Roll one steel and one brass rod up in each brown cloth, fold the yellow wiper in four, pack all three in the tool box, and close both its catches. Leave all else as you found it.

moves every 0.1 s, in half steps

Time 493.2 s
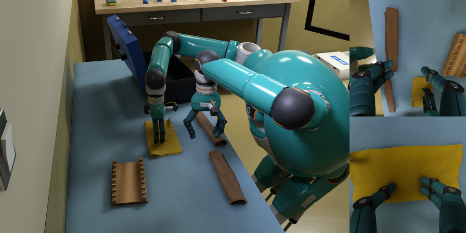C531 R483693541501600498520498402049t500466646i512532647m488532647e495626615 L522655487500600500402500479057t500538646i512463647m488464647e565598425

Rt500505500i500495500m500495500
Rt500505500i500495500m500495500
Rt500505500i500495500m500495500
Rt500505500i500495500m500495500
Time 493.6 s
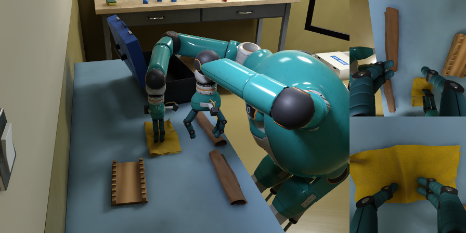C531 R483692541501600498520498402038t500472646i512527647m488526647e495626615 L522655487500600500402500479057t500538646i512463647m488464647e565598425

Rt500505500i500495500m500495500
Rt500505500i500495500m500495500
Rt500505500i500495500m500495500
Rt500505500i500495500m500495500
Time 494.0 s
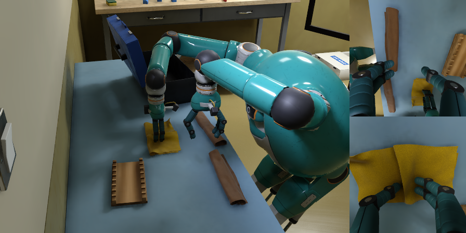C531 R483692541501600498520498402028t500477646i512521647m488521647e495626615 L522655487500600500402500479057t500538646i512463647m488464647e565598425

Rt500505500i500495500m500495500
Rt500505500i500495500m500495500
Rt500505500i500495500m500495500
Rt500505500i500494500m500495500
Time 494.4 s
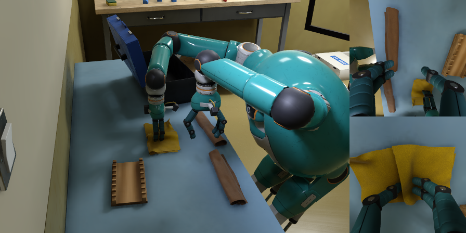C531 R483692541501600498520498402017t500482646i512516647m488515647e495626615 L522655487500600500402500479057t500538646i512463647m488464647e565598425

Rt500505500i500494500m500495500
Rt500505500i500494500m500495500
Rt500506500i500494500m500495500
Rt500506500i500494500m500495500
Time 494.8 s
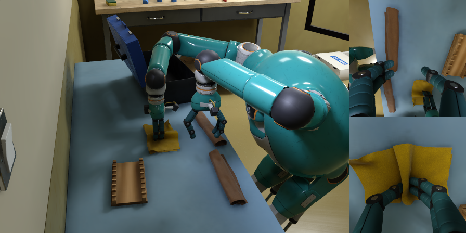C531 R483692541501600498520497402007t500487646i512511647m488511647e495626616 L522655487500600500402500479057t500538646i512463647m488464647e565598425

Rt500506500i500494500m500495500
Rt500506500i500494500m500494500
Rt500502499i500493499m500494499
Ri500497499m500492499
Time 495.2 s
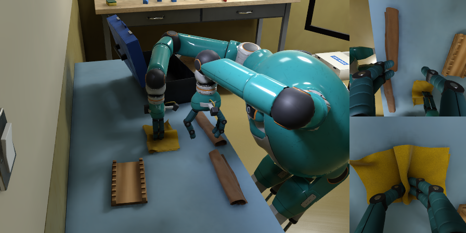C531 R483692541501600497520497402001t500490647i512508648m488508648e495626616 L522655487500600500402500479057t500538646i512463647m488464647e565598425

Rt500509496i500493497m500494497
Rt500517492i500488494m500489494
Rt500525488i500482491m500484491
Rt500526486i500481490m500482490
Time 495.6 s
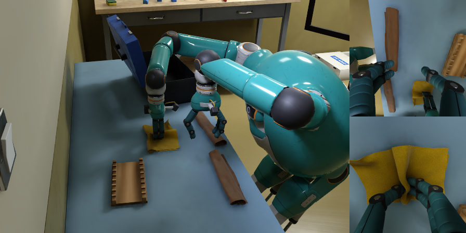C531 R483692541501600497520497402000t500490646i512506647m488506647e495626616 L522655487500600500402500479057t500538646i512463647m488464647e565598425

Rt500525487m500482491
hold
hold
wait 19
R500502502
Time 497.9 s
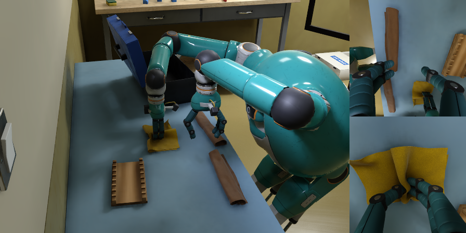C531 R483692541501600497520497402000t500491646i512506647m488506647e495626616 L522655487500600500402500479057t500538646i512463647m488464647e565598425

R500498502
R500492502
R500488500
R500482500
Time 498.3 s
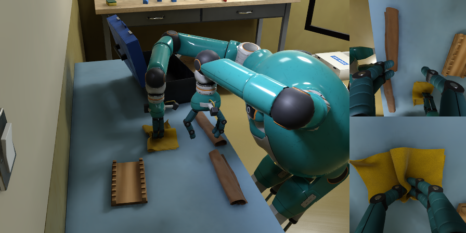C531 R483691541501600498520497402000t500492646i512506647m488506647e495625616 L522655487500600500402500479057t500538646i512463647m488464647e565598425

R500478500
R500474500
R500470500
R500470500
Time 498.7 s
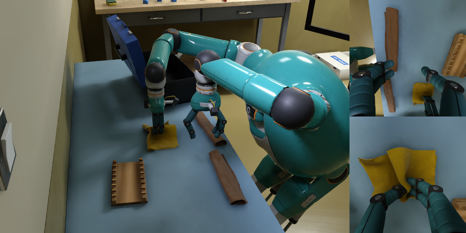C531 R483685541501600498520497402000t500492646i512506647m488506647e496623616 L522655487500600500402500479057t500538646i512463647m488464647e565598425

R500470498e504478499
R502470498502500500500
R502468500
R502468500502500500500
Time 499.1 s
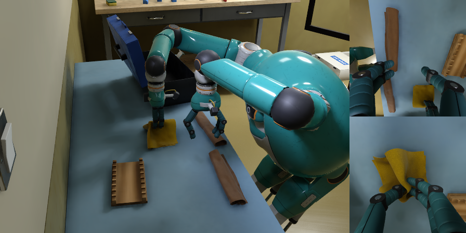C531 R483679541500600498520498402000t500492646i512506647m488506647e497619615 L522655487500600500402500479057t500538646i512463647m488464647e565599425

R500470500
R500470500502500500500
R502470500
R502470500
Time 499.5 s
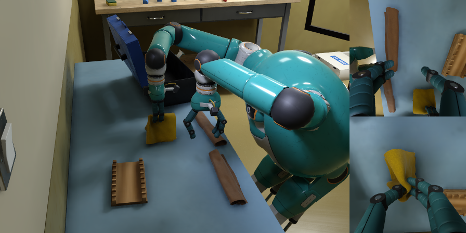C531 R484672541500600499520499402000t500492646i512506647m488506647e497616615 L522655487500600500402500479057t500538646i512463647m488464647e565599425

R502470500
R504470501502498500500
R503470503
R503470503
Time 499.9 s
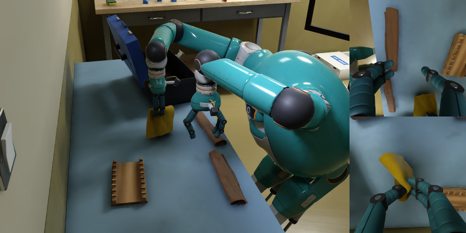C531 R484666542500600500521500402000t500492646i512506647m488506647e498613615 L522655487500600500402500479057t500538646i512463647m488464647e565599425

R502472502
R502474502
R502478502500498500500
R502480502e505486503
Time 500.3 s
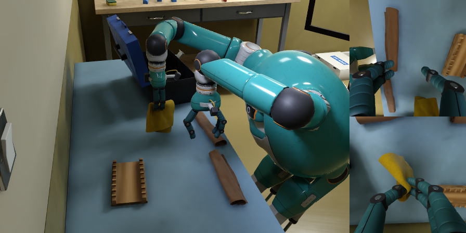C531 R485660542500600500521500402000t500492646i512506647m488506647e499611615 L522655487500600500402500479057t500538646i512463647m488464647e565599425

R502484502e506486501
R502486500
R502490500
R500492500
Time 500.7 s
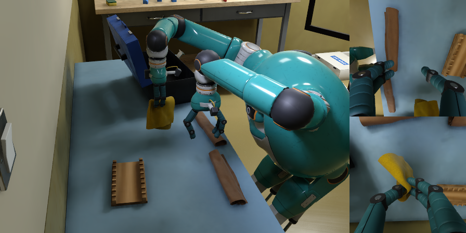C531 R485657542499600500522500402000t500492646i512506647m488506647e500609615 L522655487500600500402500479057t500538646i512463647m488464647e565599425

R500496502
R500496500
R500498500
hold
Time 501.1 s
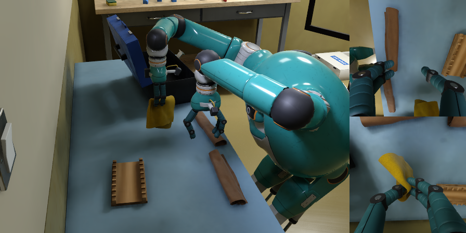C531 R485656542500600500522500402000t500492646i512506647m488506647e500608615 L522655487500600500402500479057t500538646i512463647m488464647e565599425

hold
hold
hold
hold
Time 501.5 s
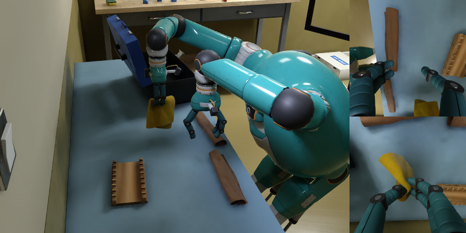C531 R485656543500600500522500402000t500492646i512506647m488506647e500608615 L522655487500600500402500479057t500538646i512463647m488464647e565599425

hold
hold
hold
R502496502
R501494504
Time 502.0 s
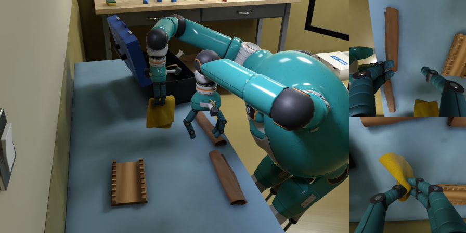C531 R485656543500600500522500402000t500492646i512506647m488506647e500608615 L522655487500600500402500479057t500538646i512463647m488464647e565599425

R501488506
R502486509
R504482511
R506478511
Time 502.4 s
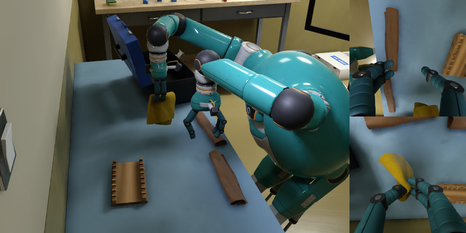C531 R486653545499600500522500402000t500492646i512506647m488506647e501607616 L522655487500600500402500479057t500538646i512463647m488464647e565599425

R505474513
R504470517
R504466519
R506464520
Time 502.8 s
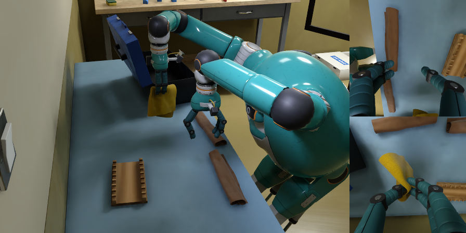C531 R487646549499600500522500402000t500492646i512506647m488506647e502605619 L522655487500600500402500479057t500538646i512463647m488464647e565599425

R507460524
R507458526e514480519
R508456530e516480522
R509456535498500498500e515486526
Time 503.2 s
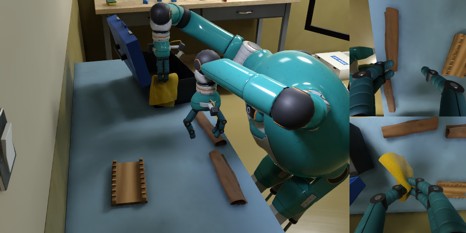C531 R488637555499600500522500402000t500492646i512506647m488506647e505601623 L522655487500600500402500479057t500538646i512463647m488464647e565599425

R509464541e516492532
R509470545498500500500e520490539
R510476549498500500500e519498543
R511478554e521500545
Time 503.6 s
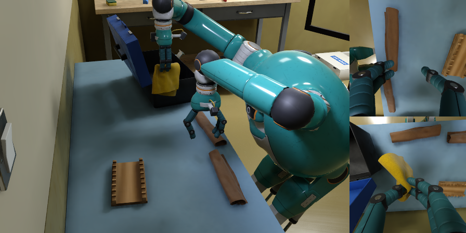C531 R490631565500600498522498402000t500492646i512506647m488506647e509600631 L522655487500600500402500479057t500538646i512463647m488464647e565599425

R511480554498500500500
R513480554496500499500
R511482554
R510482555498500498500
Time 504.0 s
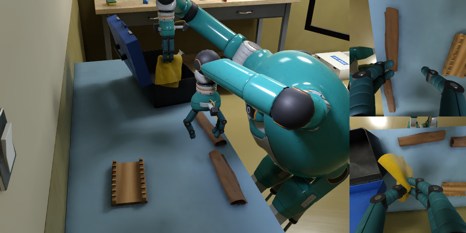C531 R493627576500600496522496403000t500492646i512506647m488506647e514600641 L522655487500600500402500479057t500538646i512463647m488464647e565599425

R510486555498500498500
R508488557498498500500
R506494557496498499500
R508498559
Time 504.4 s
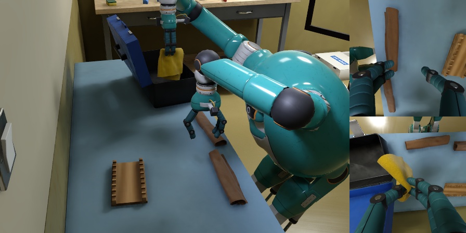C531 R495625588501600493523493403000t500492646i512506647m488506647e519603650 L522655487500600500402500479057t500538646i512463647m488464647e565599425

R508500559498498500500
R506498557498498500500
R506500559498498498500
R506500559498498498500e541508538
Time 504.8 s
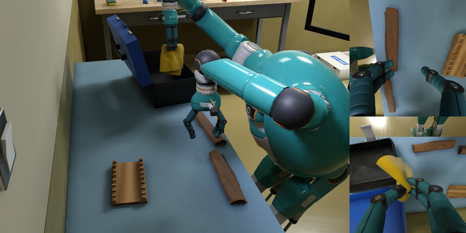C531 R496625601502600492524491403000t500492646i512506647m488506647e526606659 L522655487500600500402500479057t500538646i512463647m488464647e565599425

R504502558496498499500e545504536
R500504555496498499500e542508534
R494510554494498499500
R487516552494500499500
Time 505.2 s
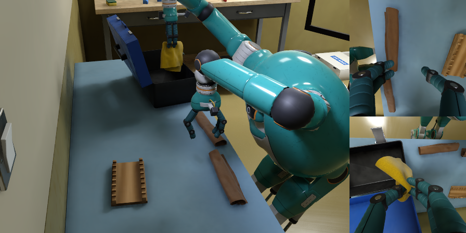C531 R496626613503599487525487404000t500492646i512506647m488506647e535608666 L522655487500600500402500479057t500538646i512463647m488464647e565599425

R481520551492500498500
R480522545492500498500
R481526539492500498500
R485528532492500498500
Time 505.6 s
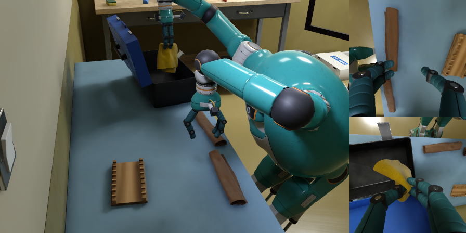C531 R492631622505598481525481405000t500492646i512506647m488506647e540611670 L522655487500600500402500479057t500538646i512463647m488464647e565599425

R489532522492500498500
R493536515492500498500
R496536507492500498500
R499536504492500498500
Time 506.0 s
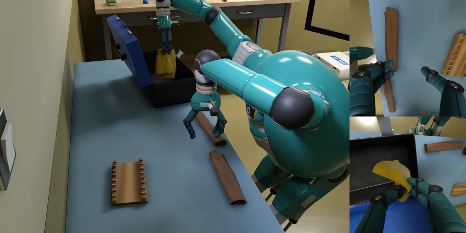C531 R490639624506597475525475406000t500492646i512506647m488506647e544614673 L522655487500600500402500479057t500538646i512463647m488464647e565599425

R500536502494500499500
R500532502494500499500
R500530502494500499500
R500528502494500499500
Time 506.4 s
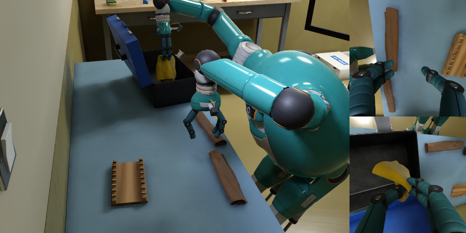C531 R490646625507595471524470408000t500492646i512506647m488506647e547615674 L522655487500600500402500479057t500538646i512463647m488464647e565599425

R500526500496500499500
R500522500496500499500
R500520502496500499500
R500516502
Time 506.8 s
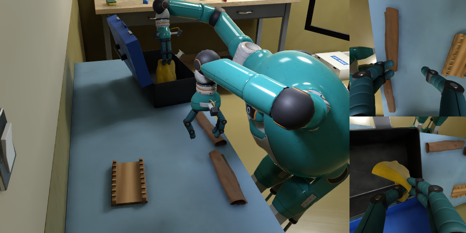C531 R490650625508595468524467409000t500492646i512506647m488506647e549616675 L522655487500600500402500479057t500538646i512463647m488464647e565599425

R500514500498500500500
R498512500498500500500
R498508500498500500500
R500506500498500500500
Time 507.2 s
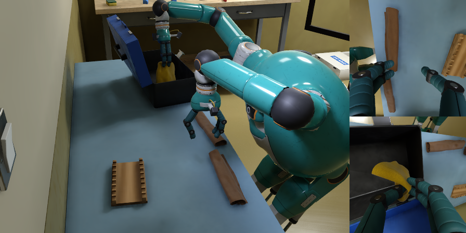C531 R490653624509594467524466409000t500492646i512506647m488506647e550616676 L522655487500600500402500479057t500538646i512463647m488464647e565599425

hold
hold
hold
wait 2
R500500500500502500500
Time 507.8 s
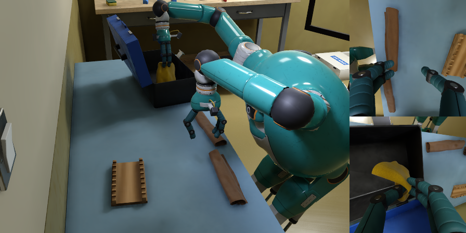C531 R490653625509594467524466409000t500492646i512506647m488506647e550616676 L522655487500600500402500479057t500538646i512463647m488464647e565599425

R500502500
R500504500500502498500
R500506500502504498500
R500506500503506497500
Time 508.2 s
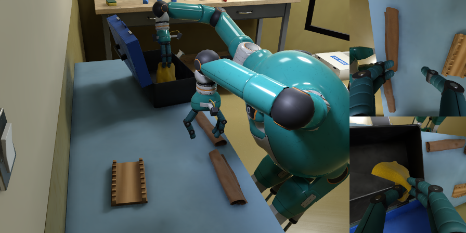C531 R490654625509594467522466408000t500492646i512506647m488506647e550616676 L522655487500600500402500479057t500538646i512463647m488464647e565599425

R500508500503508497500
R500510500503508497500
R502510500503510497500
R502510500503510495500
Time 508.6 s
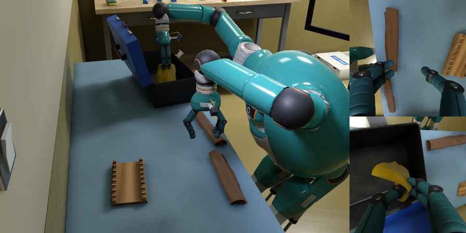C531 R490656625509595469515468407000t500492646i512506647m488506647e550616676 L522655487500600500402500479057t500538646i512463647m488464647e565599425

R500512500503510495500
R500512500503510495500
R500512500503510495500
R500512502503510497500
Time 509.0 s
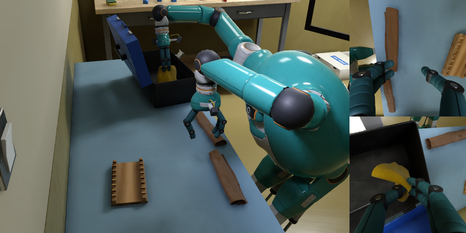C531 R490658625511595470507470405000t500492646i512506647m488506647e549616676 L522655487500600500402500479057t500538646i512463647m488464647e565599425

R499514504501510496500
R498516508499508496500
R497520512499508496500
R497522516497506495500
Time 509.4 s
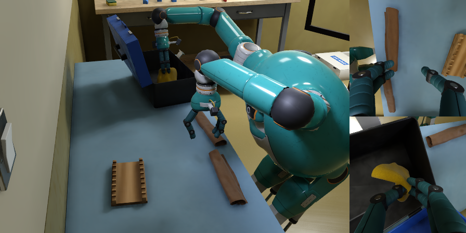C531 R490662626512595470499469405000t500492646i512506647m488506647e550617676 L522655487500600500402500479057t500538646i512463647m488464647e565599425

R496522520495506495500
R494522519495506497500
R494522519495506497500
R494522519495502497500
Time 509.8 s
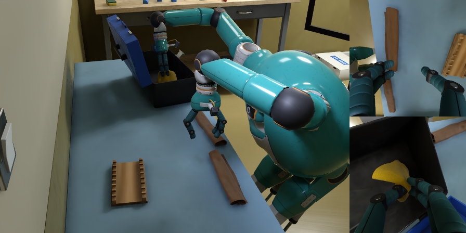C531 R489666630514593465494466406000t500492646i512506647m488506647e551617676 L522655487500600500402500479057t500538646i512463647m488464647e565599425

R493520521495502497500
R491520523
R493520523494500499500
R493518521494500499500
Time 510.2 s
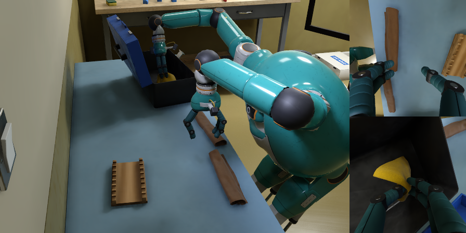C531 R487671634515591462493462408000t500492646i512506647m488506647e550617676 L522655487500600500402500479057t500538646i512463647m488464647e565599425

R491518523495500497500
R491518521495500497500
R494516519496500499500
R495514515498500500500
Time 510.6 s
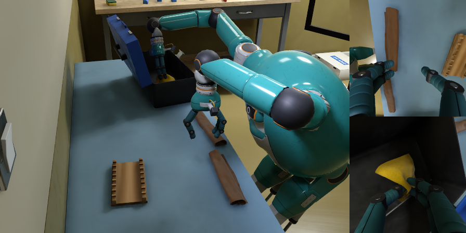C531 R486674639516589458492459409000t500492646i512506647m488506647e549618676 L522655487500600500402500479057t500538646i512463647m488464647e565599425

R495510511498500500500
R496508507498500500500
R499504506498500500500
R499502504
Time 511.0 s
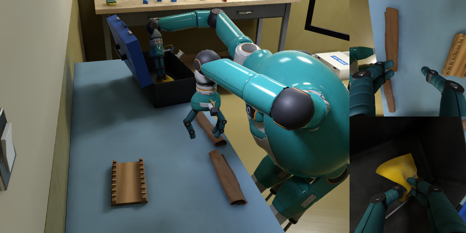C531 R485676641517588457492457410000t500492646i512506647m488506647e549618676 L522655487500600500402500479057t500538646i512463647m488464647e565599425

hold
hold
hold
R499502504498500500500
R496504509496500499500
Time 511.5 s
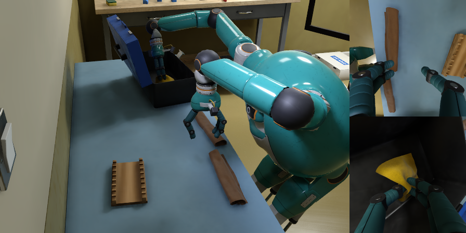C531 R485676641517588456492457410000t500492646i512506647m488506647e548618676 L522655487500600500402500479057t500538646i512463647m488464647e565599425

R494506517494498499500
R491508525492498498500
R490510527493498496500
R490510527493498496500
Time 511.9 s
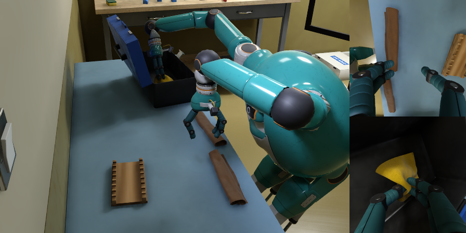C531 R483678646519585452492452412000t500492646i512506647m488506647e546618675 L522655487500600500402500479057t500538646i512463647m488464647e565599425

R490510527490498498500
R490510528490498498500
R490510527492498498500
R490510527492498498500
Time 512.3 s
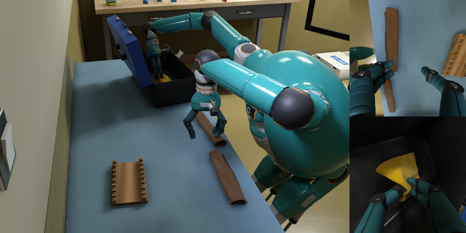C531 R481680651521582446493446416000t500492646i512506647m488506647e541620673 L522655487500600500402500479057t500538646i512463647m488464647e565599425

R492510527490498498500
R492510527490498498500
R490510527492498498500
R490510527490498498500
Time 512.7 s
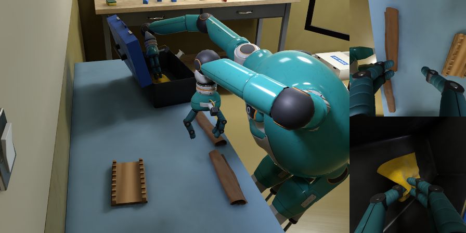C531 R479682656523578442493441419000t500492646i512506647m488506647e536622671 L522655487500600500402500479057t500538646i512463647m488464647e565599425

R493510525490498498500
R493508523492498498500
R494506517494498499500
R495506511
